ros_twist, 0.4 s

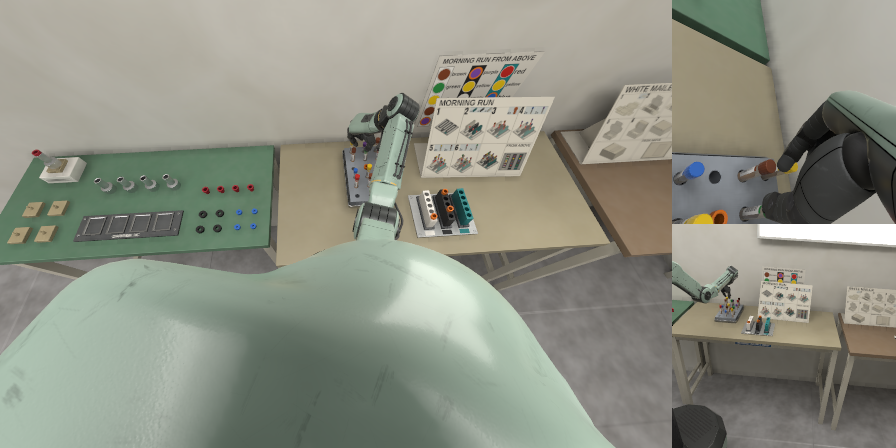R 730 232 147, 20 -2 -98, 11 99 0, 14, tips 19 33 149, 20 80 150, 8 52 89, -13 49 80. Base. Camera 85 27 853, 39 19 -90, 44 -90 0

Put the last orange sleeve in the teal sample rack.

twist: {linear: {x: -0.012, y: -0.049, z: -0.006}, angular: {x: 0.02, y: -0.33, z: 0.60}}
gripper: {position: 0.014}
thumb: {thumb_x: 0.000, thumb_y: 0.000, thumb_z: 0.000}
index: {index_x: 0.000, index_y: 0.000, index_z: 0.000}
middle: {middle_x: 0.000, middle_y: 0.000, middle_z: 0.000}
ring: {ring_x: 0.000, ring_y: 0.000, ring_z: 0.000}
cmd_vel: {linear: {x: 0.000, y: 0.000}, angular: {z: 0.000}}
